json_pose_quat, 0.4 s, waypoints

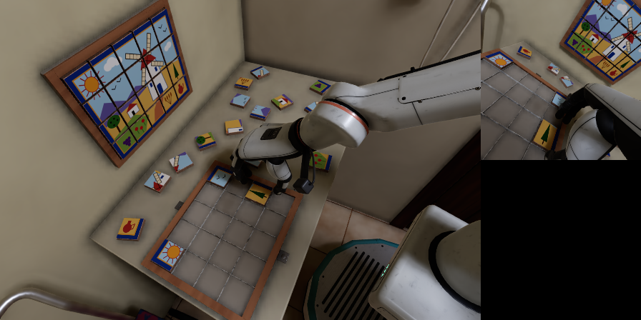R 516 161 900, 0 0 -100, 97 24 0, 67, tips 21 23 177, 34 110 178, 9 111 178, -14 57 94, -30 55 85. Base. Camera 291 413 1437, 46 -39 -79, -72 -69 -8
{"arm": {"position": [0.516, 0.161, 0.900], "rotation": [0.001, 0.617, 0.787, 0.002], "gripper": 0.067, "thumb": [0.021, 0.023, 0.177], "index": [0.034, 0.110, 0.178], "middle": [0.009, 0.111, 0.178], "ring": [-0.014, 0.057, 0.094], "little": [-0.030, 0.055, 0.085]}, "base": [0.000, 0.000, 0.000]}

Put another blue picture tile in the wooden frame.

{"arm": {"position": [0.546, 0.005, 0.904], "rotation": [0.001, 0.688, 0.725, 0.000], "thumb": [0.021, 0.022, 0.177], "ring": [-0.014, 0.057, 0.093], "little": [-0.030, 0.055, 0.084]}}
